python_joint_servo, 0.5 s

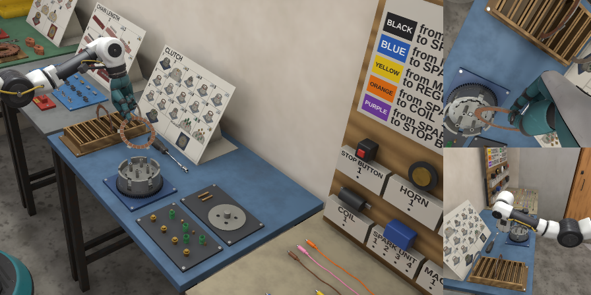R joints 54 10 55 -11 -103 -88, 564 -428 1040, -10 -80 -59, 21 57 -80, 0, tips 15 40 124, 16 53 126, 7 45 63, -10 42 56, -22 42 51. Torso joints 432. Base. Camera -190 -1542 1852, 61 56 -57, 71 -70 7
arm.servo_j([0.940, 0.176, 0.958, -0.197, -1.805, -1.541])
arm.gripper.move(0.000)
arm.move_thumb(0.015, 0.040, 0.124)
arm.move_index(0.016, 0.053, 0.126)
arm.move_middle(0.007, 0.045, 0.063)
arm.move_ring(-0.010, 0.042, 0.056)
arm.move_little(-0.022, 0.042, 0.051)
torso.move(0.432)
base.move(0.000, 0.000, 0.000)

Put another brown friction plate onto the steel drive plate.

arm.servo_j([0.579, 0.241, 1.417, -0.281, -1.719, -2.050])
arm.move_thumb(0.018, 0.050, 0.121)
arm.move_index(0.019, 0.043, 0.122)
arm.move_middle(0.007, 0.045, 0.062)
arm.move_ring(-0.011, 0.043, 0.055)
arm.move_little(-0.021, 0.042, 0.051)
